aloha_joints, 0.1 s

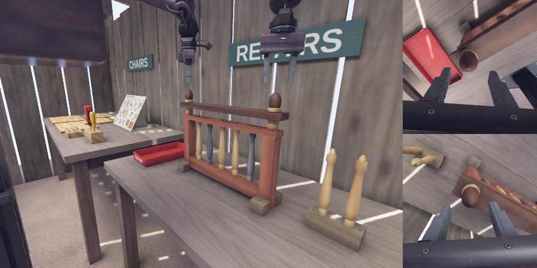R joints 127 38 -133 90 -71 28 106, 538 -273 416, 0 0 -100, -50 86 0, 54. L joints 123 19 -130 81 -67 34 -72, 568 146 420, 0 0 -100, -65 -76 0, 54. Torso joints 829. Base. Camera -38 -539 406, 68 69 -25, 71 -71 0
[2.140, 0.327, -2.266, 1.417, -1.167, 0.598, -1.260, 0.49, 2.214, 0.668, -2.329, 1.576, -1.240, 0.488, 1.842, 0.49, 0.829, 0.000, 0.000, 0.000]

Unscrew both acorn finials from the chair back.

[2.124, 0.329, -2.264, 1.417, -1.160, 0.584, -1.658, 0.49, 2.204, 0.671, -2.328, 1.576, -1.234, 0.480, 1.859, 0.49, 0.829, 0.000, 0.000, 0.000]
